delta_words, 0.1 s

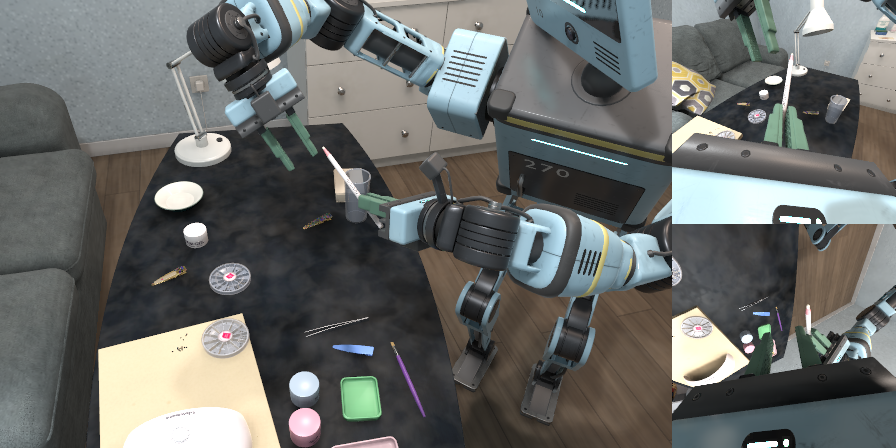R -57 468 733, 52 83 -19, 84 -45 30, 32. L 53 510 667, -66 27 70, 75 24 61, 6. Camera 776, 0 64 77, 100 0 0

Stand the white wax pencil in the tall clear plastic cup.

R right 26 up 5 near 1 tipaway 7 cw 8 tipright 8 L left 5 up 1 near 2 tipnear 5 cw 4 tipleft 12 close 6
